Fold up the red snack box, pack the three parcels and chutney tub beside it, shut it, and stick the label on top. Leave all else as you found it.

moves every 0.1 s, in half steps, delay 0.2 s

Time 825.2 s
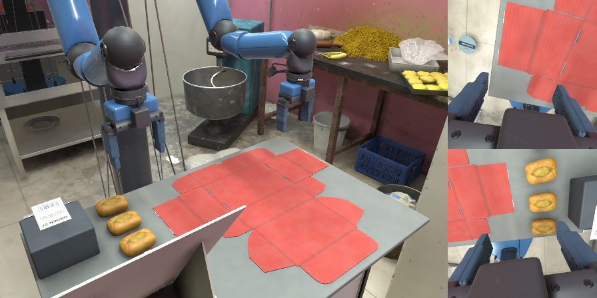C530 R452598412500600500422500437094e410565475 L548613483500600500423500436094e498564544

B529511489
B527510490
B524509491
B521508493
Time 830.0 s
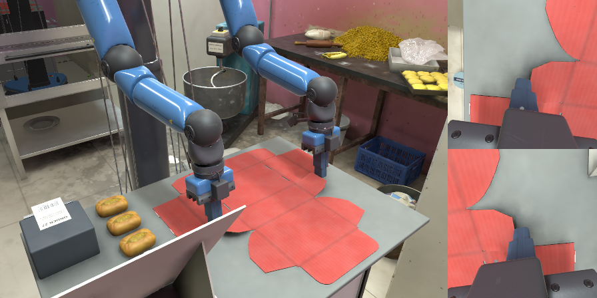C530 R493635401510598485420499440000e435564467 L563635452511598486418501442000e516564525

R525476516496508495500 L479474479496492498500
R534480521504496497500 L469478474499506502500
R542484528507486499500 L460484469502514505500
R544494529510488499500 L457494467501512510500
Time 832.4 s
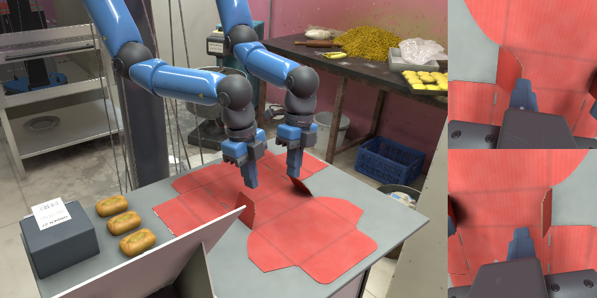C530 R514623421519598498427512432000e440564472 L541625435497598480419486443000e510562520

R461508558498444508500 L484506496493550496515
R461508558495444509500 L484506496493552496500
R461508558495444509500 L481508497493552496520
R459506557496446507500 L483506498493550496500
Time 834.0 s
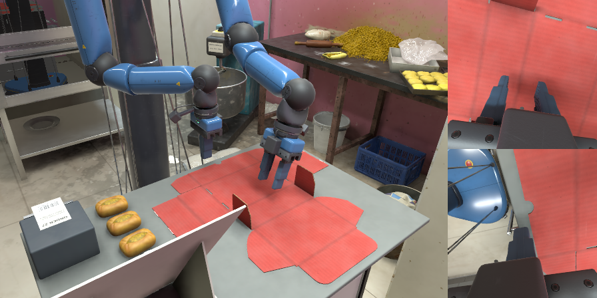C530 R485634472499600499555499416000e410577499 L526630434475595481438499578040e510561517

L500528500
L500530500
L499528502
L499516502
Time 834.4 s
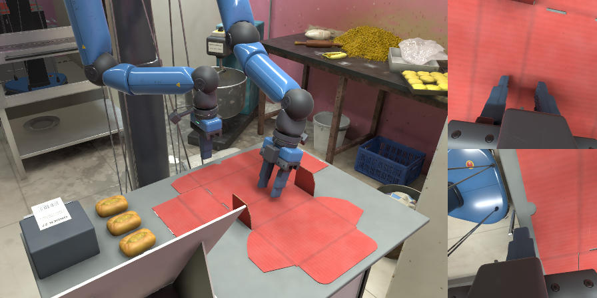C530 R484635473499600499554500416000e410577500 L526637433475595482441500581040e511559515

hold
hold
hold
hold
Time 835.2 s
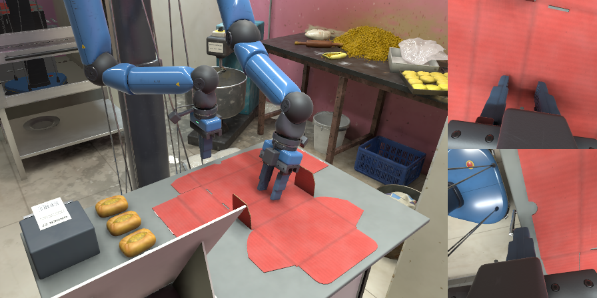C530 R484635473499600499554500416000e410577500 L526638433475595481441501581040e512558514

hold
R502516496
R503528495
R503526495
R505516496
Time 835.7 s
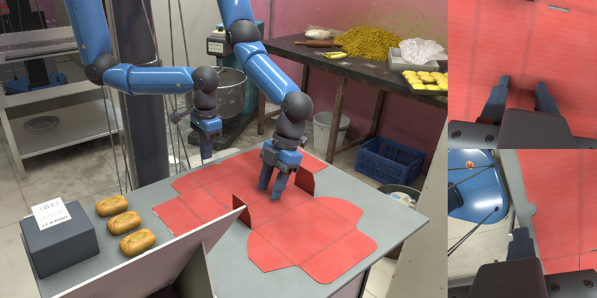C530 R485636473499600499554500416000e410577499 L526638433475595481441501581040e512558514

R508508490
R511502483
R509500487
hold
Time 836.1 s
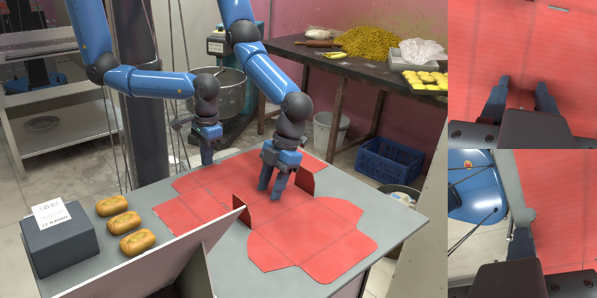C530 R485640472499600499554500416000e411577499 L526638433475595481441501581040e512558514

R506492494504500493500
R506484494508500486500 L498514504502500501500
R507478492513498477500
R510474490517496473500
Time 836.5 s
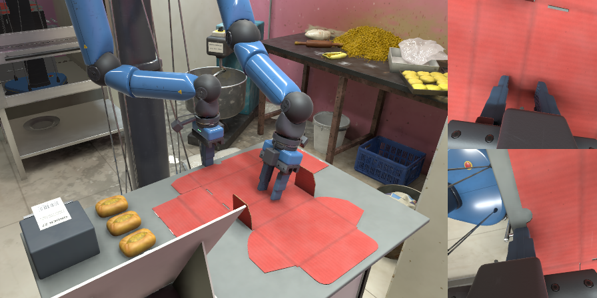C530 R486640471499600500554500416000e411577499 L526638433475595481441501581040e512558514

R512470486515488476500
R514466483510480482500
R517464477506484489500
R522466473503492495500
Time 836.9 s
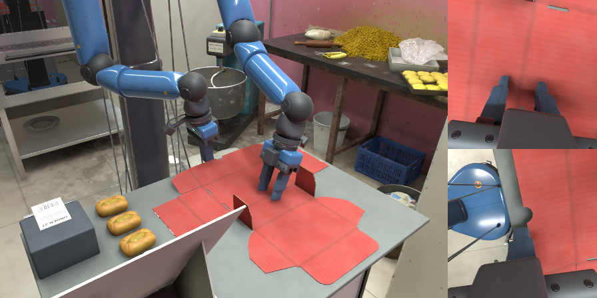C530 R486635470515598511557501418000e407577500 L526638433475595481441501581040e512558514

R532468463501504494500
R540474452501514494500
R544486445503512495500
R543500444503504495500
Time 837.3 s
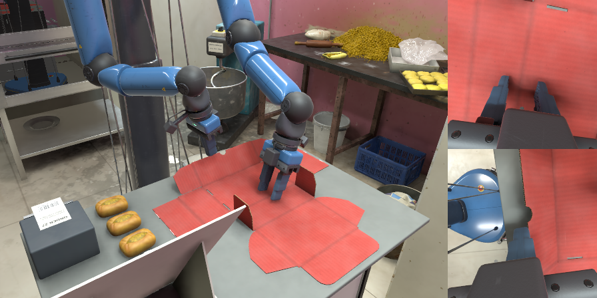C530 R489628466519597517564501423000e411577497 L526638433476595481441501581039e512558514

R539512446503500495500
R536522451503500495500 L498514504
R531534456503502495500
R525540463503502495500
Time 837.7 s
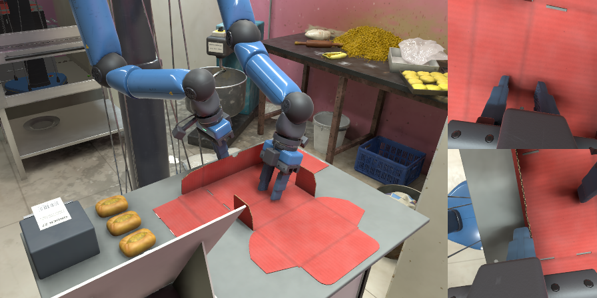C530 R499625453525595518559500419000e420575489 L526638433475595481441500581039e512558514

R514528478
R506512489
hold
hold
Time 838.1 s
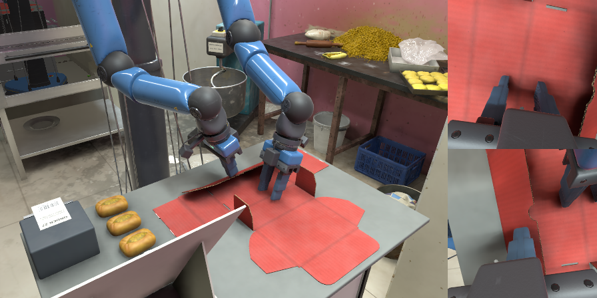C530 R503631446528594521559500419000e425573484 L526638433475595481441501581039e512558514

hold
hold
hold
hold
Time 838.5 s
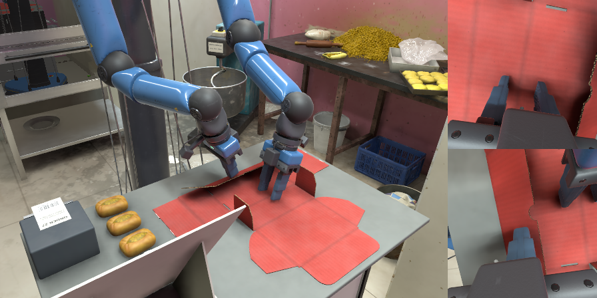C530 R504632446528594520559500419000e425573484 L526638433475595481441501581039e512558514

hold
hold
hold
hold
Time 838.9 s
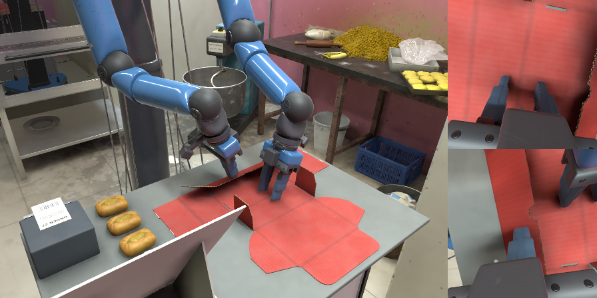C530 R504632446528594520559500419000e425573484 L526638433475595481441501581039e512558514

hold
hold
hold
hold
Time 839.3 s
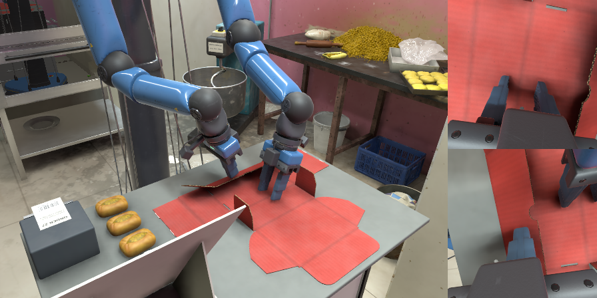C530 R504632446528594520559500419000e425573484 L526638433475595481441501581039e512558514

hold
R487478516491498500500
R468458537482498499500
R452466554485500503500
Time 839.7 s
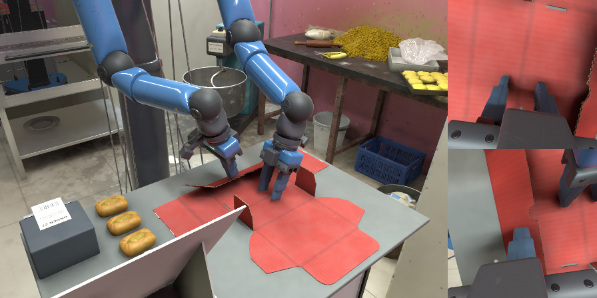C530 R504632446528594520559500419000e425573484 L526638433475595481441501581039e512558514

R444486556490500506515
R432508536490500506500
R423524508489500503528
R421530490490500501500
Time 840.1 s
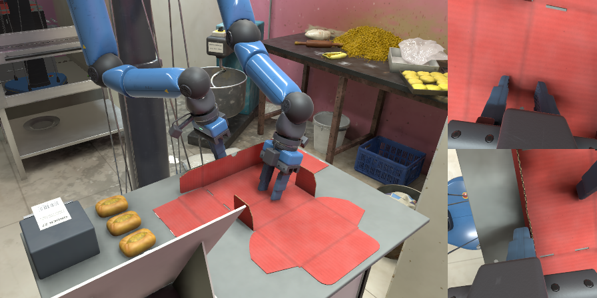C530 R494625456526596510559492420000e413576495 L526638433475595481441501581039e512558514

R421532482491500500528
R433538468
R449542451497500501509
R479528443
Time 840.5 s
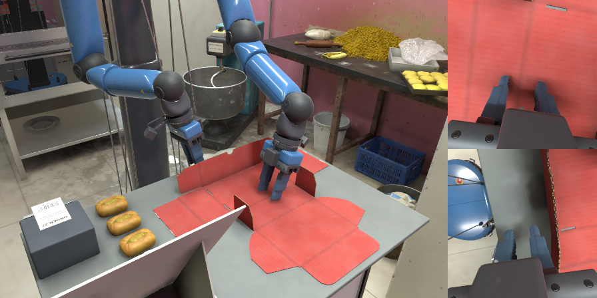C530 R477631456525597503559487420029e400577504 L526638433475595482441500581039e512558514

R506510444503500504520
R524496452510500510500
R534488464517502514500
R547482478515502510500
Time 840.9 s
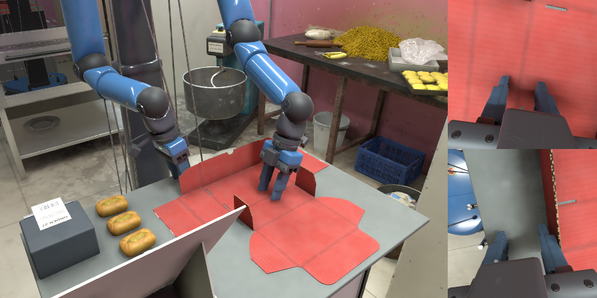C530 R471637445525597503559487421052e403577502 L526638433475595481441501581039e512558514

R558482493508500507491
R559488510
R556492519500500500470
R545498534
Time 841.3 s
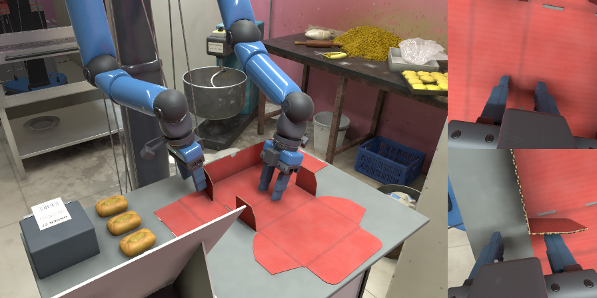C530 R478635440518598512559499419058e414576490 L527638433475595481441501581039e512558514

R532500541501500498490
R518500526
R508500507500500500474
R505500496
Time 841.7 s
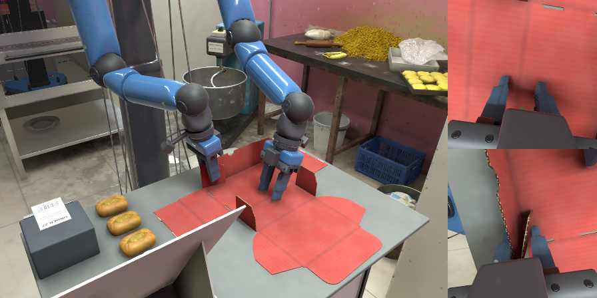C530 R490633447517598512559500420026e418575490 L527638433475595481441501581039e512558514

R506502494
hold
hold
hold
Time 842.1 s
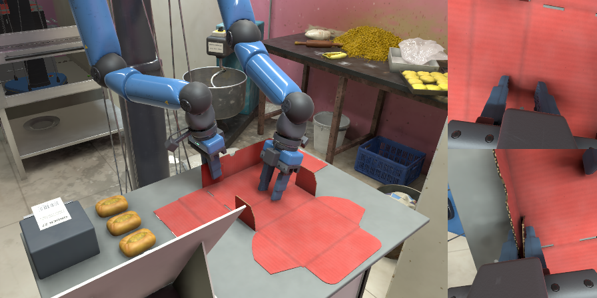C530 R491633447517598512559499419012e419575490 L526638433475595481441501581039e512558514

hold
hold
R498502499
hold
hold
R498502499502498501510
R498502499502498501506
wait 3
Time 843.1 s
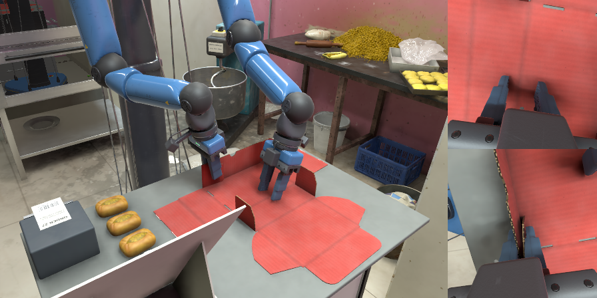C530 R491633447517598512560500420012e419575489 L526638433475595481441500581039e512558514

R500500500
R514500508
R533500523
R548500533
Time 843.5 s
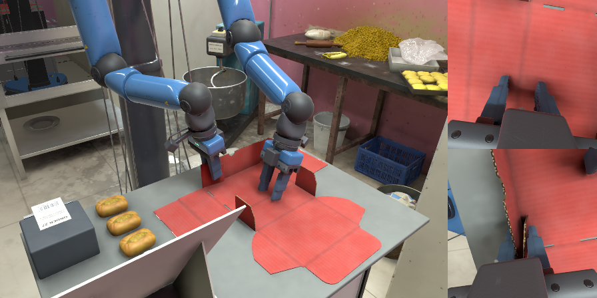C530 R491633448517598512560500420018e419575489 L526638433475595482441501581039e512558514

R553500536
R541500529501500498482
R515500518
R501500507
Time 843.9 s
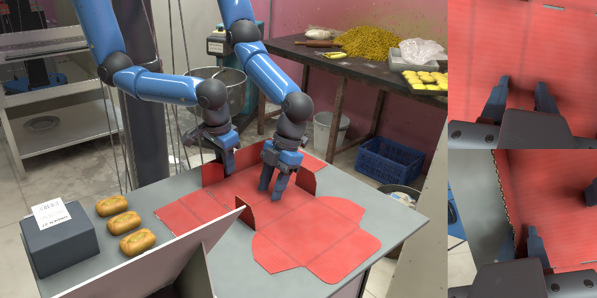C530 R500633454516598512560500420018e423574489 L526638433475595482441501581039e512558514

R499500502500500500500
hold
R501500498
hold
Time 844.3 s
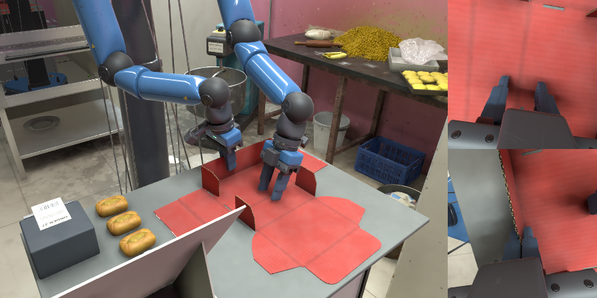C530 R502633456517598512560500420006e423574490 L526638433475595482441500581039e512558514

hold
hold
L506486517
L518456530502498501500
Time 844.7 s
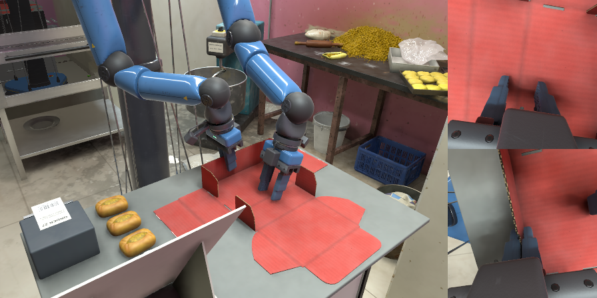C530 R502633456517598512560500420006e423574490 L526638433475595482441500581039e512558514

R500500500500502500500 L531424535500496500500
L532410545500496500500
L526412560498496499500
L515426572499496497497
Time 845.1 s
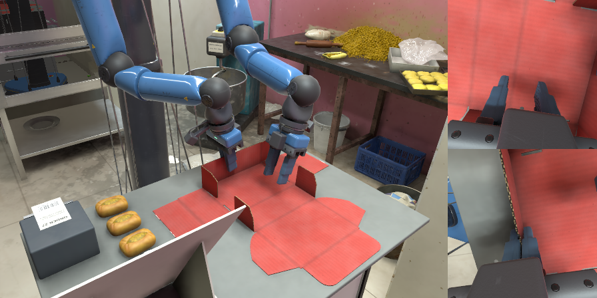C530 R502633456517598512560500420006e423574490 L530630438475595482440500580040e511563521

L493458587499498493500
L473488599499500490494
L462502607499500490500
L459504608500498488500
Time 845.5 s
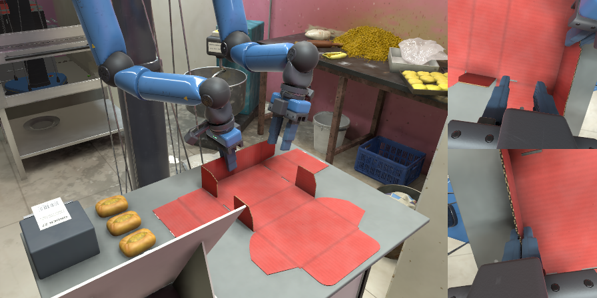C530 R502633456517598512560500420006e423574490 L532614456480596479438504579034e507570535

L459504608500500488500
L461510604497500489496
L470538584498500492500
L482568557499500493500
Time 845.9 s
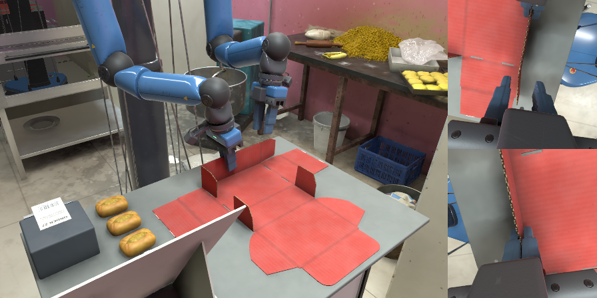C530 R502633456517598512560500420006e423574490 L524615479488597477439511578030e494577557

L495592525
L506600501500500500509
L525564484502500501500
L540520474504500502529
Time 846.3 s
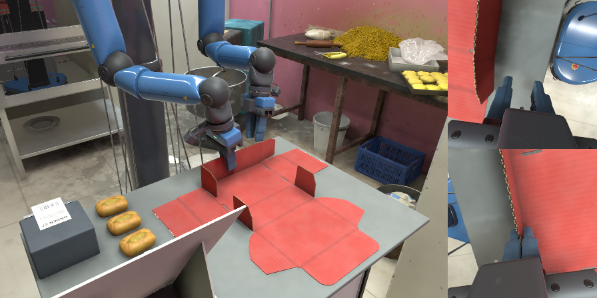C530 R502633456517598512559500420006e423574490 L521629489492597476439514578030e486577572

L537494466510500508500
L524486461516500513500
L507484454515500510500
L492484448509500505512
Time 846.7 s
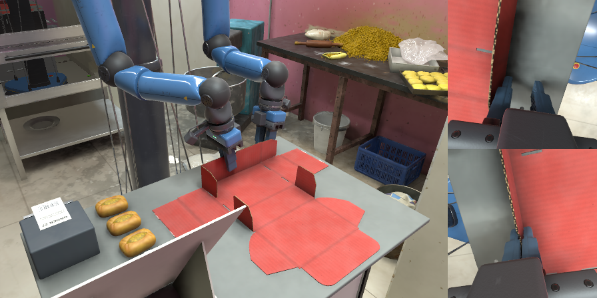C530 R502633456517598512559500420006e423574490 L527637484489597480439509579030e491577564

L478486449
L466492454500498500470
L454498468499500502500
L452498480499500502467
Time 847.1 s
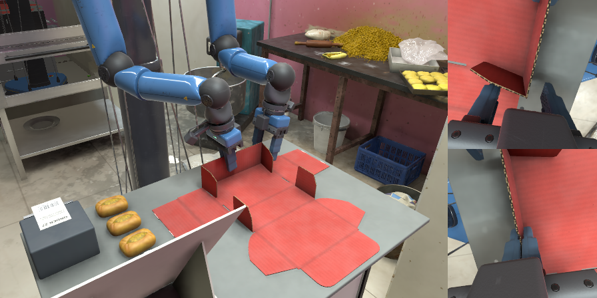C530 R502633456517598512559500419006e423574490 L525633472484598488438500579059e498576551

L468500492
L491500495500500500470
L503500495
L503500495
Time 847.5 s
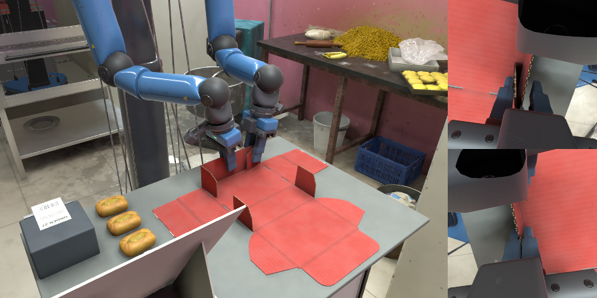C530 R502633456517598512559500420006e423574490 L517633468484598487438500579026e496576550

hold
hold
hold
L500500500500500500519
hold
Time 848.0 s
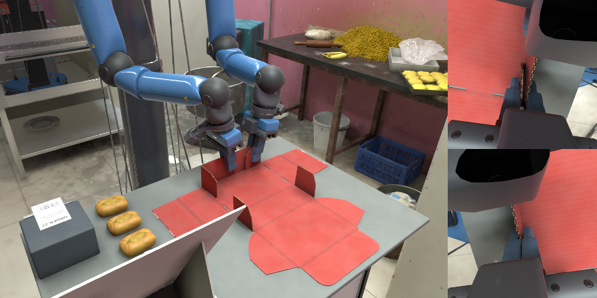C530 R502633456517598512559500420006e423574490 L518633467484598487438500579011e497575549

hold
hold
hold
hold
L502482496495502497503
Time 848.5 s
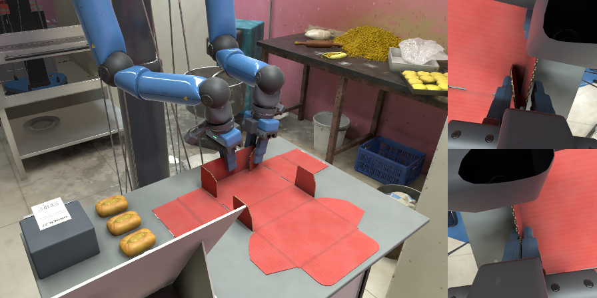C530 R502633456517598512559500420006e423574490 L518633467484598487438500579030e497575549

L509450489489504491500
L519428478489504487515
L534420468494502483500
L553436454507500483527
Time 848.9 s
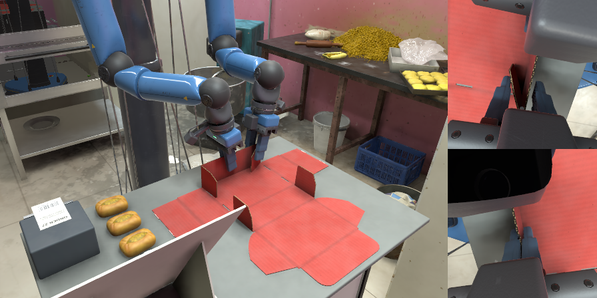C530 R502633456517598512559500420006e423574490 L519628466487598484440505580033e496576550

L577464435527498488500
L589488426533498493517
L592496421523498496500
L583514429511500497500
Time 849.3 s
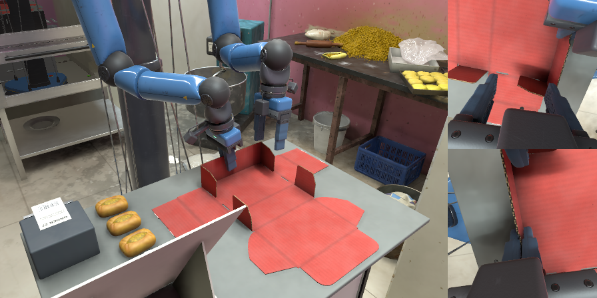C530 R502633457517598512559499420006e423574490 L530615456498599490441507580074e502571535

L567540445503500499500
L544554465
L521552487
L504548497
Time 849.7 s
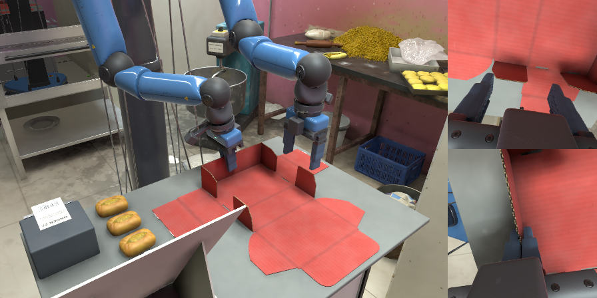C530 R502633456517598512559500420006e423574490 L548619441499600502440498580080e515556512

L497548501
L497538501
L500518500
hold
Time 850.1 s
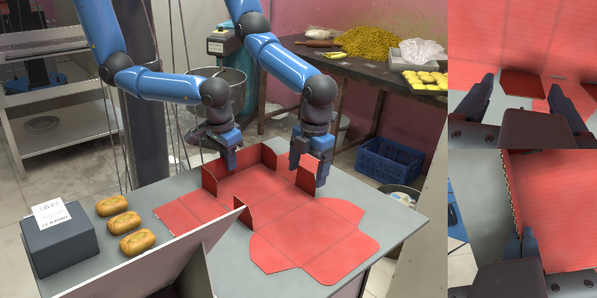C530 R502633456517598512560500420006e423574490 L550630439499600501440498580080e518551508

hold
hold
L493500508
L491500513
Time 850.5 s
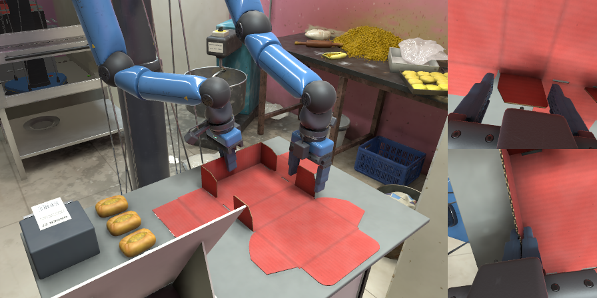C530 R502633456517598512559500420006e423574490 L551632439499600501440499580080e518551507

L494500511
L497498505
L493486508
L488474514
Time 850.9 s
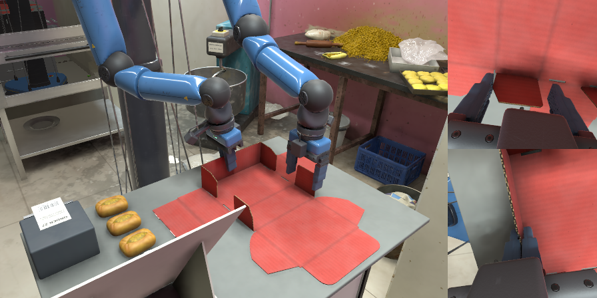C530 R502633456517598512560500420006e423574490 L549632441499600501440499580080e516553510

L481470522
L478472527
L476476530
L475480532
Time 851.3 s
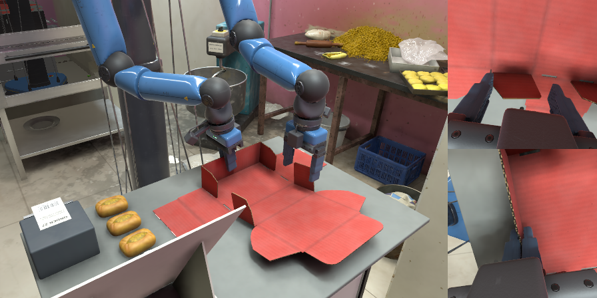C530 R502633456516598513561500420006e423574490 L547626444500600500440500580081e514558515

L473490537
L472496539
L469504540
L469510540
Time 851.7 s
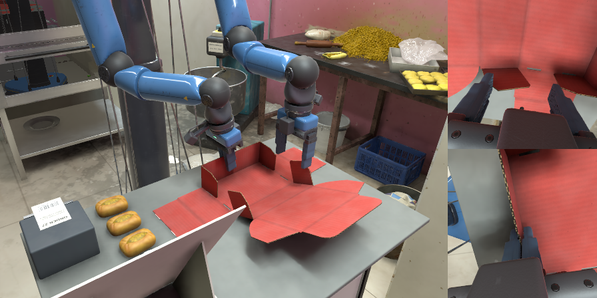C530 R502633457516598513561500421006e423574490 L542621450501600499440501580081e510564522

L471518541
L472524537
L481528526
L492528514
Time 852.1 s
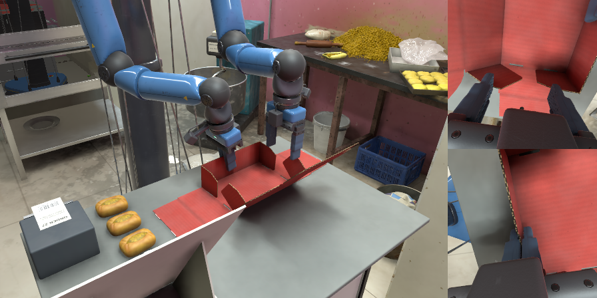C530 R502633457517598513561500420006e423574490 L536620457501600498440502580080e505569530

L499528506
L501526503
hold
hold
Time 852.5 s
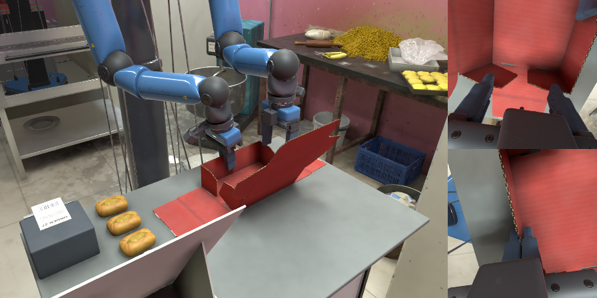C530 R501633457517598512560500420006e423574490 L534621460502600498440503580079e503570534

L503510499
L506494497
L512484486
L514478483
L508482490
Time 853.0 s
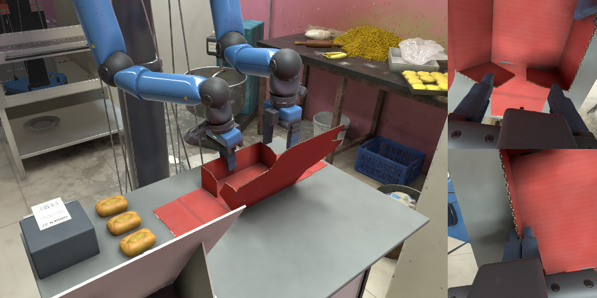C530 R502633456517598512560500420006e423574490 L535620459501600499440501580080e504570533

hold
hold
hold
L518504476
